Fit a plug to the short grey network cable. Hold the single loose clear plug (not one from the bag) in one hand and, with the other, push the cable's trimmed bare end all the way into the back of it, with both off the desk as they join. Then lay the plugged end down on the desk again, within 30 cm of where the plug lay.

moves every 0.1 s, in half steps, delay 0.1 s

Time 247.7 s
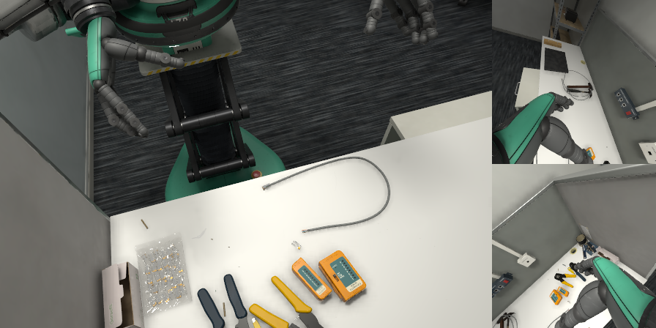C557 R460593341581551473451536420096t515488623i521606624m504606625r487607622l472604602e355591367 L554590367501555416409466477096t515512623i521394624m504394625r487393622l472396602e571577471

hold
R500506500e502508498 L500506500
R500520498e507532489 L500520498e498512500
R502538496e512556483 L500538496502500500500e498528498
R502552496502500500500e514572478 L502552496e502548496
R502560496e510572481 L502560496e505564493
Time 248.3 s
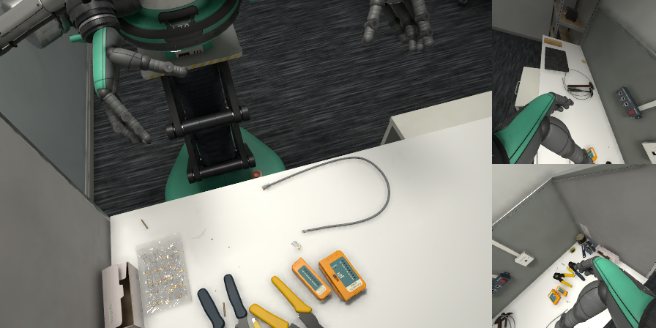C557 R460599341581551473451536420096t515488623i521606624m504606625r487607622l472604602e356597366 L554596366501556417409466477096t515512623i521394624m504394625r487393622l472396602e571580471

R500554498e510564481 L502552498e507564491
R500546500e510558481 L500546500e507564489
R500540502e512554479 L500540502e507564489
R500542502e512554479 L498542502e505564489
R500540502e514556476 L498542502e503562492
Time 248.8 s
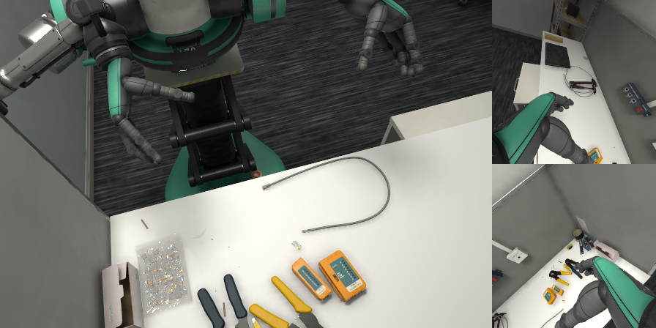C557 R460612341582551473451536421096t515488623i521606624m504606625r487607622l472604602e358613361 L554609366501556417409466477096t515512623i521394624m504394625r487393622l472396602e572596468

R498532502e517552474 L498534502e502554496
R498516504498500500500e518538478 L500516504498500500500e496536502
L501500506e495512507
R500494504
R498498504
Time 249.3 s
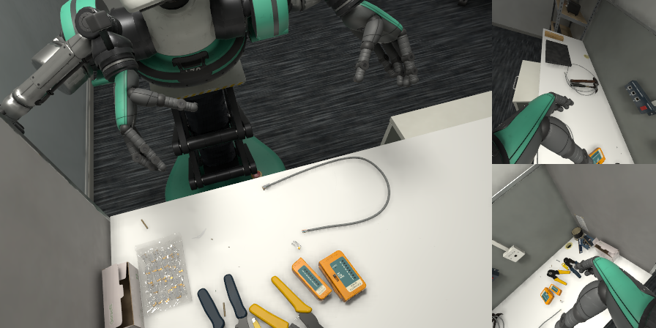C557 R460617341581551473451536420096t515488623i521606624m504606625r487607622l472604602e362624355 L554614366501555416409466477096t515512623i521394624m504394625r487393622l472396602e572607468

hold
L500504498
hold
Li499500500m500505500r500501500
Li497500500m500529496r500518501l500505503
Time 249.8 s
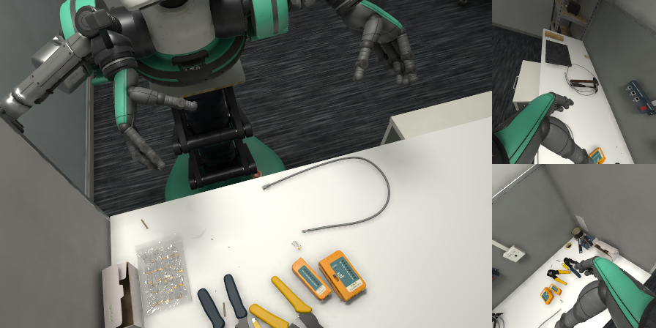C557 R460617341581551473451536420096t515488623i521606624m504606625r487607622l472604602e362624355 L554614367501555416409466477096t515512623i521394624m504394625r487393622l472396602e572607468

Li495500500m501554477r501547490l503533506
Li495500500m502554460r502563461l507560489
Lm502533455r502546449l507559461
Lm501512470r502520456l502532454
Lm500501488r501503479l501507468
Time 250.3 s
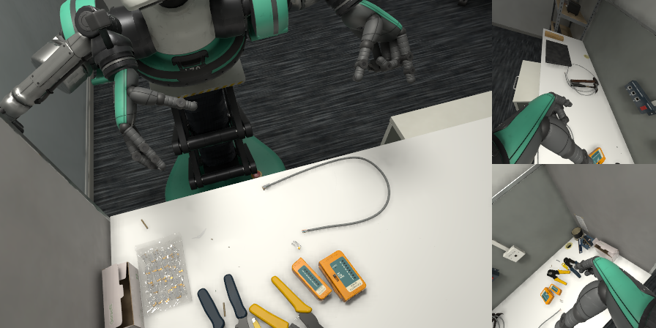C557 R460617341581551473451536420096t515488623i521606624m504606625r487607622l472604602e362624355 L554614367501555416409466477072t515512623i515395624m506455582r489459580l478461582e572607468

Lm500501496l501499491
Lr500500497l501500496
hold
Rm500499500
Ri498500500m500488501r500494501l500499500
Ri496500500m500457488r500467498l502482507
Ri495500500m502442464r502438474l505451500
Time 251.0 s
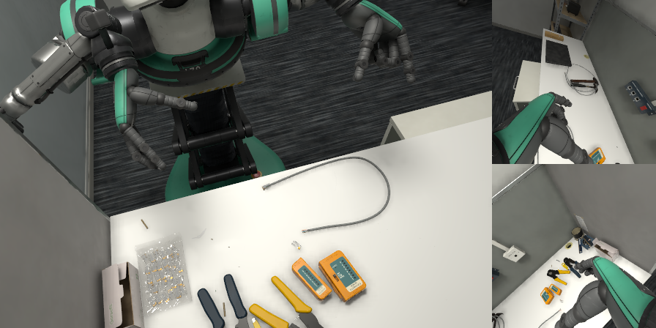C557 R460617341581551473451536420096t515488623i521606624m504604626r487606622l472604602e362624355 L554614367501555416409466477071t515512623i515395624m506457575r490460566l479461560e572607468

Rm502454454r502443453l507437475
Ri498500500m502478464r503467451l505454453
Rr502492471l503482460
Rm500498493l500499479
Rm500500495l501500496
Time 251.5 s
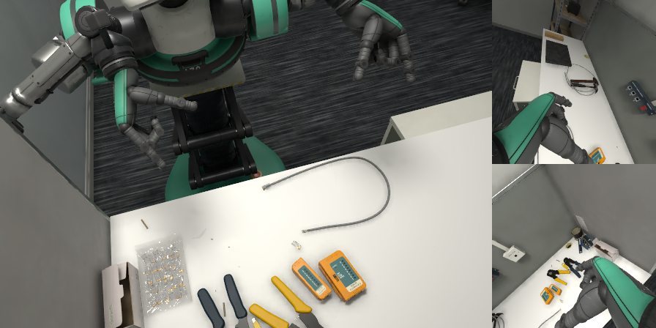C557 R460617341581551473451536420071t515488623i516605624m506544579r490540572l478538567e362624355 L554614367501555416409466477071t515512623i515395624m506457575r490460566l479461560e572607468

Rr500501495l501501496
R500502500t500503501i499498501 L498500498t500497501i500508502
R500522500506498499500t500508501i499492501l500501498 L491506495501504506500t500492502i500514502
R498546498516494496500t500511501i500488501r500500499 L481512490499508514500t500489501i500516497
R495576494527492493500t500511500i500489500 L468520483501514526500t500488501i500512494e509522489
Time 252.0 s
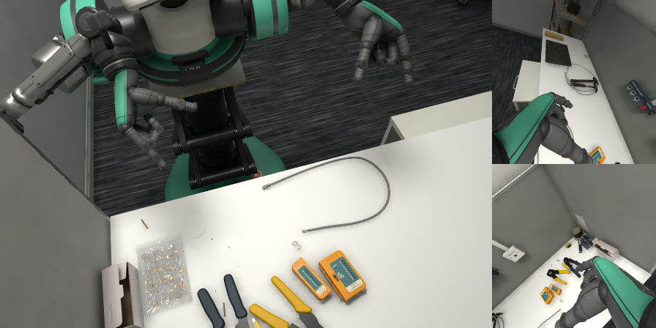C557 R460618341582551474451536421067t515491624i515602625m506544574r490540566l479539560e361624356 L554614366499555416409465478065t515510624i515402625m506457575r490460566l479461560e572607468

R493596493533492490500t500510498 L457524476499518532500t500490498i500510487e504510496
R491608495537492490500t500511492i500492491 L451526475500518536500t500491493i501511485e505512493
R488606499539494488500t500514484i500488484 L449522477500518536500t500489487i501511489
R489600507539496486500t501511485i501489484 L450518481500518538500t500489484i501510494
R491594513539498486500t500509489i501491489 L450512481498518538500t501489488i501505499
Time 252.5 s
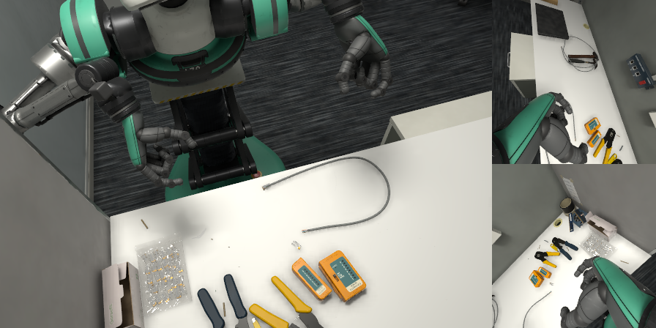C557 R458642341587549493460561432038t516510617i515583618m506544574r490540566l479539560e349636365 L542620361473551418420441489036t516491619i516423609m506457575r490460566l479461560e574611465

R494584523537498484500t501510495i501490496 L448506483498516538500t501489493i501505500
R495576527536498482500i501491499 L448502483498514538500t500499499i501503499m500500499l500500499
R499564532534498478500t501504499i501495500 L450500483498514538500t500493498i501510497m500500497r500500498l500500498
R504550534534500476500i500497500 L450496485496514539500t500498500i499500500m500499500r500500501l500500499
R508536533532502477500 L452490487496512539500m500500501r500500501
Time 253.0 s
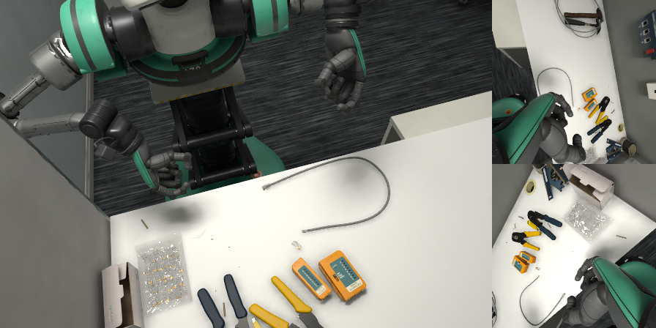C557 R457662347594534508473585455018t517524606i517569608m506544574r490540566l479539560e339641377 L528621357448536423443418500020t516480607i518432607m506457574r490460566l479461559e576617461

R509524531531502475500 L455486489496510541500i499497501r500500501
R513514529529504473500i500499500 L456484487498510540500t501499500i500499501
R515504525529506473500t500504499i501495498m500500499r500500499l500500499 L458480486498510540500
R516494520527508473500t500502501i500499500m500500501r499500500l500499500 L461478488498508540500i500499500
R516486516527508471500t500504500i501496499m500500499r500500499l500500499 L465474488496506541500
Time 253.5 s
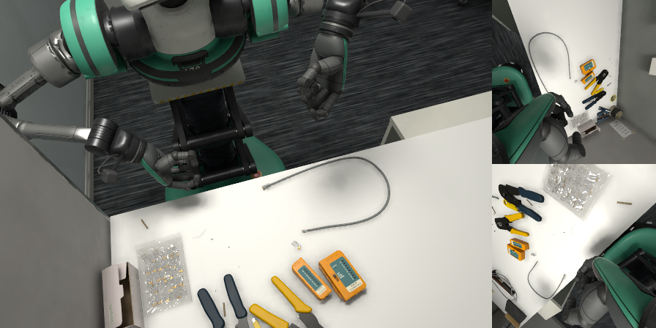C557 R460667355599509511493598480017t517524606i517567607m506544574r490540566l479539560e335641384 L516617354432514428474404506017t517476607i517431608m506457574r490460566l478461559e577619459

R515480512527508471500t500501501i499502501m500500501r500500501l500500501 L469472489498506540500
R515478508527510471500 L470470487498506540500
R514474503525512471500 L474468487498504540500
R514470499525512471500i500501500 L478466486498504540500
R512466495525512471500 L480466486500502540500
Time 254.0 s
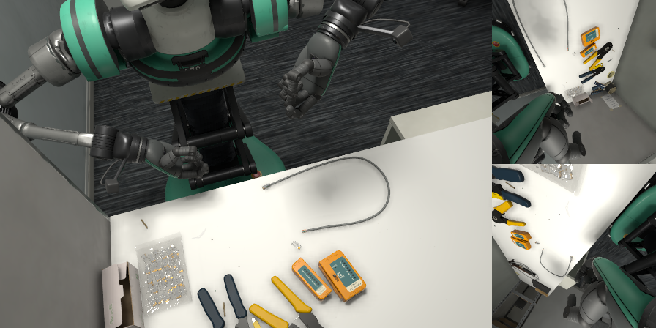C557 R465661357598482501518598502014t517527606i517567608m506543574r490540566l478539560e334642387 L508609350429487431510401508017t517476607i517430608m506457574r490460566l478461559e577622456

R511464493525514469500 L484466484500502542500
R509464487525514471500 L490464483500500542500e501516486
R506462485525514471500 L494464483502500542500e500516484
R504460481523514471500 L498466482502498540500
R502464480525516471500 L502468480504498540500
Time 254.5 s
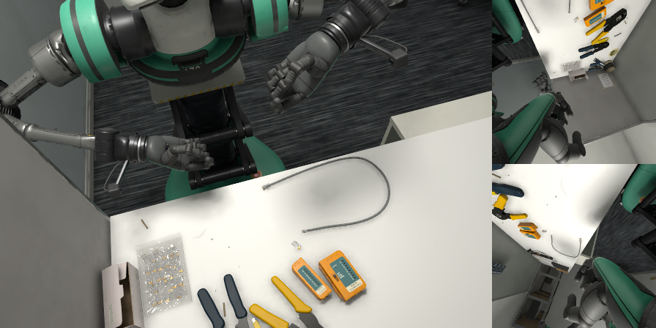C557 R467651354590460484543588519014t517526607i517567608m506543574r490540566l478539560e334644388 L505599347437463431544411507017t517476607i517430608m506457574r490460566l478461559e577627452

R499462476525516473500 L506466477504498540500
R497464476525516473500 L507470475506496542500
R497464474525516473500 L511472475506494542500
R495466470527516473500 L515474474506494540500
R493466469527516473500 L517478472508494539500
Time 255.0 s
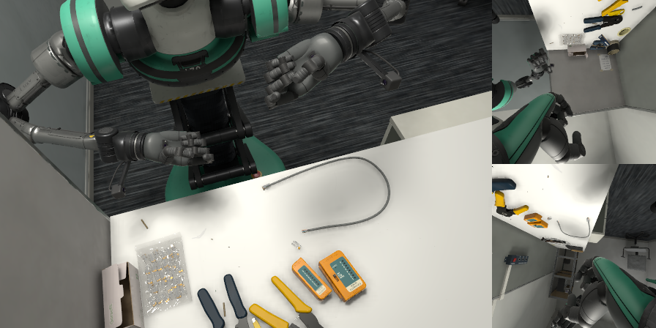C557 R466642347575446461565570530014t517526607i517567608m506543574r490540566l478539560e335650390 L507591340455448428573432505017t517476607i517430608m506457574r490460566l478461559e577633447

R491468469527516473500 L519482470510494539500
R488470467527514473500 L521486470510494539500
R486474467527514473500 L525490467512492537500
R486478467528516475500 L527494467514492537500
R486478467528516475500 L526496465514490537500
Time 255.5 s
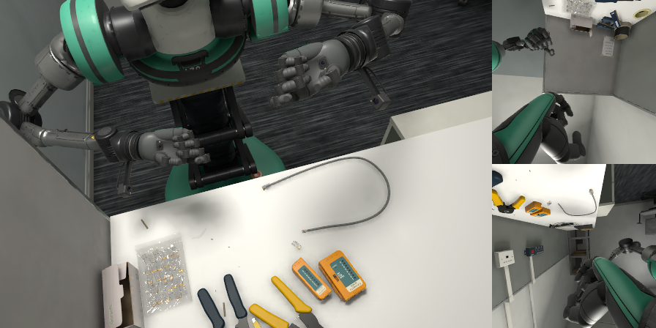C557 R462634337556443439583545534014t517526607i517567608m506543574r490540566l478539560e339659392 L514587333478443421591459504017t517476607i517430608m506457574r490460566l478461559e576638442

R484480467528514475500 L526504465516490537500
R484484465530514477500 L528510463516490537500
R484488465532514477500 L528514463518490536500
R484492467528512479500 L526516465518492532500
R488496479519508486500 L518512478512494521500
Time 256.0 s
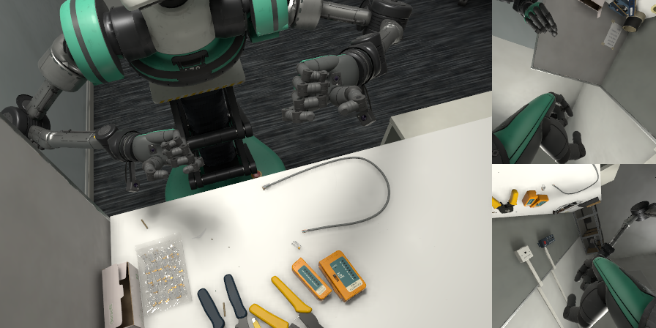C557 R458630328535452420594518531014t517526607i517567608m506543574r490540566l478539560e342663391 L522589323502452413599489509017t517476607i517430608m506457574r490460566l478461559e576639439

R495498492
hold
hold
R500500500
R495502490508504495500 L505506491505498506500
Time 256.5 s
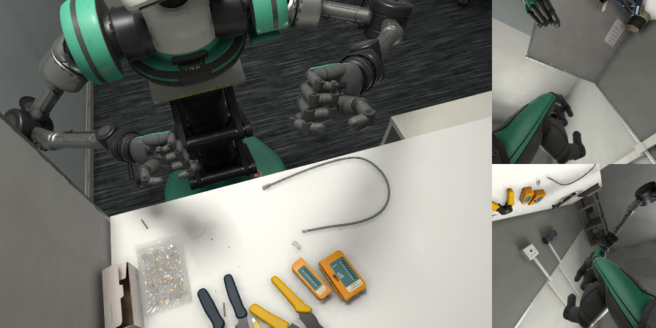C557 R456629325530457415595509528014t517526607i517567608m506543574r490540566l478539560e343665391 L524590320509457410599498511017t517476607i517430608m506457574r490460566l478461559e576638438

R487504475519508488500 L514518476514494519500
R484508463528512481500 L520528466521490528500
R481510458532514481500 L524536463523490532500
R482514460532514481500 L522542463525490531500
R482514462532512481500e517516494 L520546466525490531500
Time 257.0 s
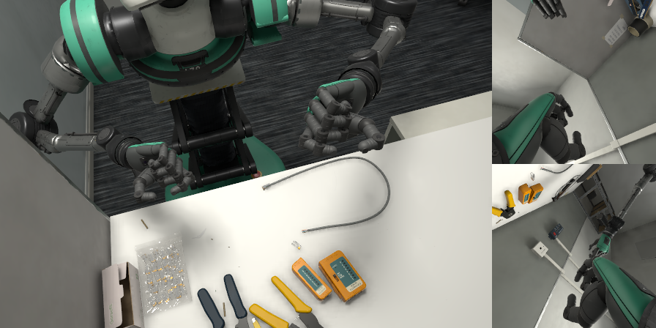C557 R452632317517471406598493520014t517526607i517567608m506543574r490540566l478539560e345667391 L529597313521473406597515518017t517476607i517430608m506457574r490460566l478461559e576634437

R484518465534512480500e519518494 L517550468527490529500
R486520467534512482500 L513556470529490527500
R489522471534510482500 L509560473531490525500
R491524473534510482500 L507564475531490525500
R493526477536510482500 L504566477531492525500
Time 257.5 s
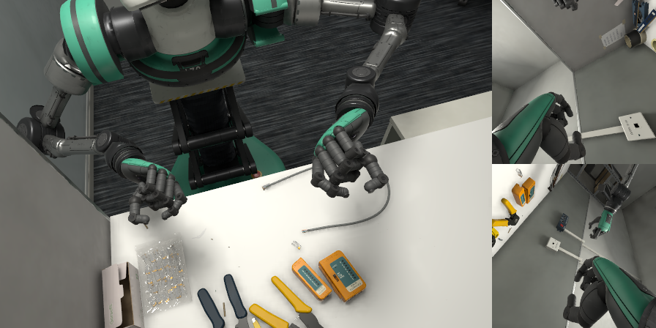C557 R448638309505499400596472506014t517526607i517567608m506543574r490540566l478539560e349670389 L533612305533503406589532532017t517476607i517430608m506457574r490460566l478461559e576628433

R496528478536510482500 L500568480533492525500
R498530482536508482500 L496572484535492522500
R501530486537506484500 L493574487534492520500
R503530492537504484500 L489574491534494520500
R508530495537504484500 L487574495536494520500
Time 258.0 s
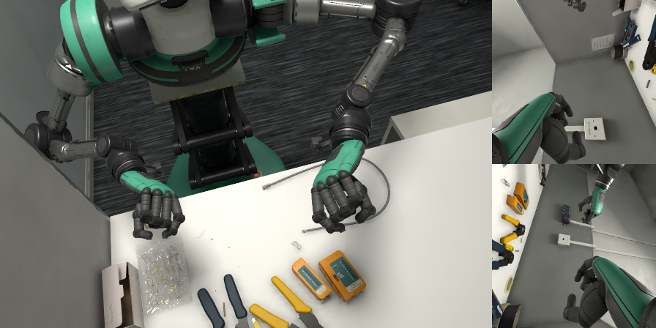C557 R448647304500530404591459488014t517526607i517567608m506543574r490540566l478539560e354673386 L532631300535536414579538548017t517476607i517430608m506457574r490460566l478461559e575626428

R510530499537504484500 L484574502538494518500
R514530501539502486500 L481574506538494516500
R517530504539502486500 L475574511538496516500
R519526508539500488500 L475576515538496514500e492488477
R522526514539498488500 L474574519538498514500
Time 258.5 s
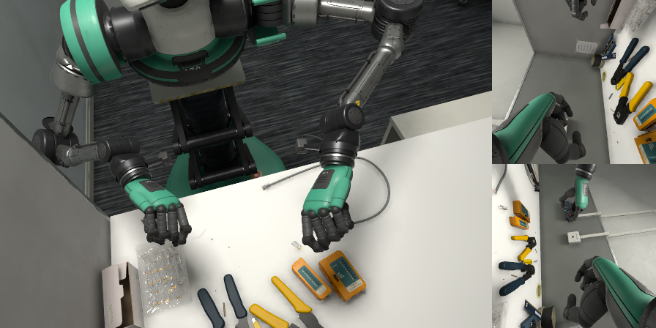C557 R451656304504559419584454471014t517526607i517567608m506543574r490540566l478539560e359675382 L527652302531567432571531563017t517476607i517430608m506457574r490460566l478461559e574624423

R524522520539496488500 L472570523539498512500
R527522525539496488500 L469568527541498512500
R529518527537494490500 L467564532541498510500
R529518531539492492500 L468562536539500510500
R532514535539492492500 L466560540539502510500
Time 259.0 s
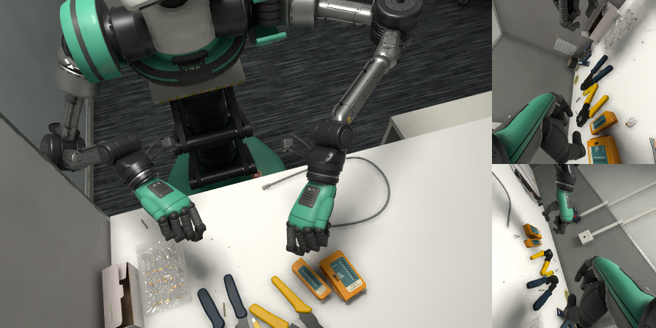C557 R458663311514581443581458459014t517526607i517567608m506543574r490540566l478539560e365676378 L520671310524588460567514572017t517476607i517430608m506457574r490460566l478461559e571622417

R532508539539490492500 L470552539537502508500
R533504543537488492500 L475538533529502505500
R531500549538486494500 L484522522518500502500e493494487
R532498553538484496500 L491510509508500501500
R530492555536482496500
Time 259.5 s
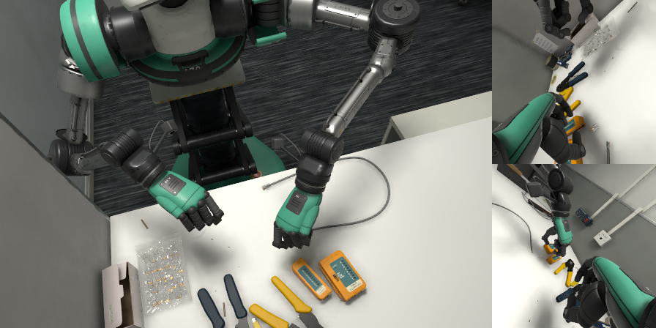C557 R467665323523594475583467455014t517526607i517567608m506543574r490540566l478539560e372676374 L514681318519596482568500573017t517476607i517430608m506457574r490460566l478461559e569623412

R528490557536480498500
R524486560534478498500
R523482564534476500500
R519478564532476501500
R515474567530474503500
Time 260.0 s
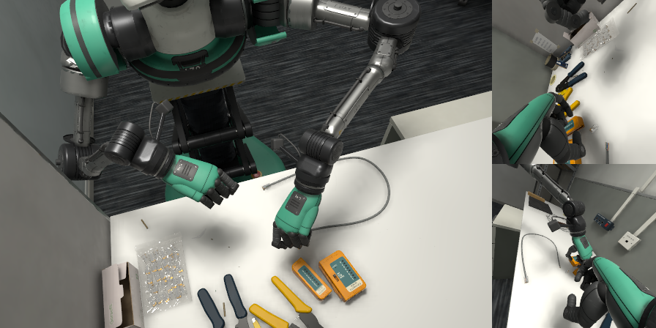C557 R474662339526596508591479463014t517526607i517567608m506543574r490540566l478539560e379675370 L513681318519597482568500573017t517476607i517430608m506457574r490460566l478461559e569622412

R510476559526474503500
R507480548520478502500
R505486530514486501500
hold
R500498504
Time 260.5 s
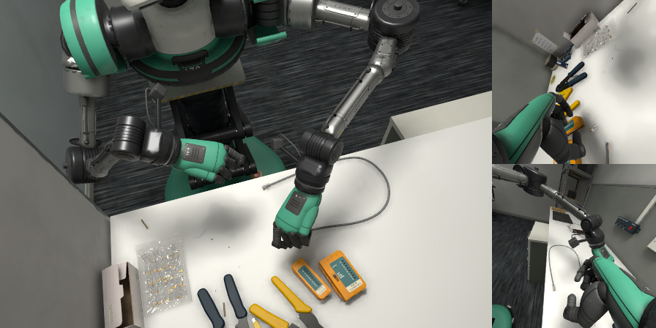C557 R476657352521593530596486476014t517526607i517567608m506543574r490540566l478539560e386673367 L513681318519597482568500573017t517476607i517430608m506457574r490460566l478461559e569622412

hold
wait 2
L500512502t500499500i500501500
L500526504500498500500t500495499i501504499m500500499r500500499
L500544504t500498500i500502500m500499500r499500500
L498552504500496500500t500497499i500503499m500500499r500500499
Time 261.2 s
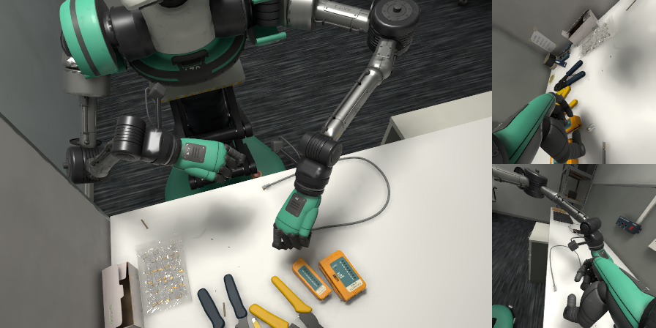C557 R476657352521593530596486476014t517526607i517567608m506543574r490540566l478539560e386673367 L514685318519597482567500574014t517474606i517432607m506457574r490460566l478461559e569623412

L498550502t501493498i501507498m500500497r500500498l501499498
L500540502t500501500i500501500m500500501r501500500l501500500
L500530500t500497499i501504499m500500499r500500499l500499499
L500530502t499504501i499497501m500500502r500500502l500500502
L498526500t500502501
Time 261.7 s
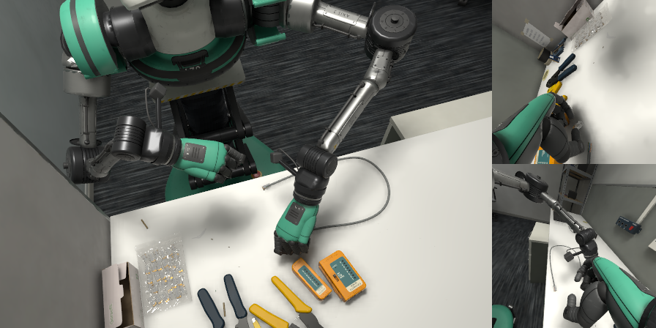C557 R476657352521593530596486476014t517526607i517567608m506543574r490540566l478539560e386673367 L514696319520597483566500575009t518470605i518436606m506457573r490460565l479461558e568628411

L498524500i499497501r500500501
L500514500
hold
hold
Li500500501
L500502500
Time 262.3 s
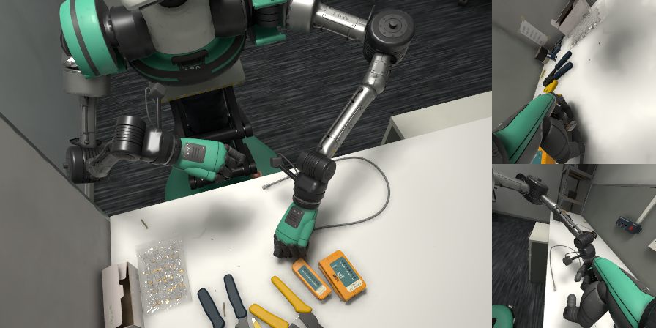C557 R476657352521593530596486476014t517526607i517567608m506543574r490540566l478539560e386673367 L513700319519597483566500575012t518473606i517434607m506457574r490460566l479461560e568630410

L500508500
L500514500e498498496
L500514502
L500514502502500500500i500498502
hold
Li499498503
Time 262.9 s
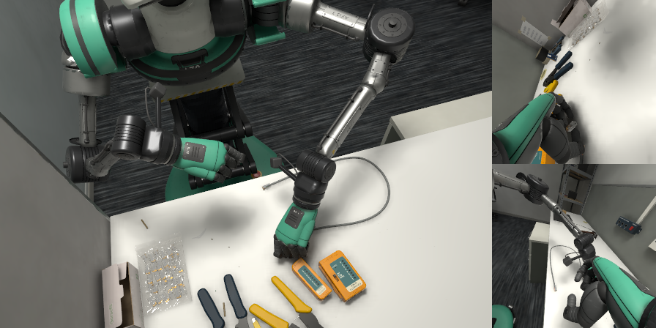C557 R476657352521593530596486476014t517526607i517567608m506543574r490540566l478539560e386673367 L513700318519597482566501575012t517472606i518434606m506457574r490460566l479461560e568629410

hold
L502508500
L502502496i499497503
L503500492t500501501
L505500489i499496503
L503504494
L502508496
